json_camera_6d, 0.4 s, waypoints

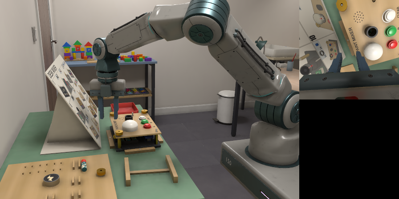R -138 53 938, -1 96 29, 100 2 -3, 36. Base. Camera 423, 0 -96 -29
{"arm": {"position": [-0.138, 0.053, 0.938], "rotation": [0.029, -0.286, 0.958, 1.000, 0.017, -0.026], "gripper": 0.036}, "base": [0.000, 0.000, 0.000]}

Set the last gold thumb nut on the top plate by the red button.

{"arm": {"position": [-0.136, 0.095, 0.844], "rotation": [-0.781, -0.179, 0.598, 0.624, -0.219, 0.750], "gripper": 0.036}, "base": [0.000, 0.000, 0.000]}
